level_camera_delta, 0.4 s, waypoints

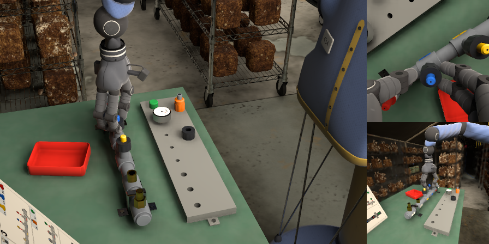R -158 779 1111, -1 100 -1, -35 -1 -94, 34, tips 0 -28 176, 15 29 178, -15 28 178. Camera 862, 0 58 82, 100 -1 0

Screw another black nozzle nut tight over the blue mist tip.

R497500500500410501502t500498501i500500500m500501500
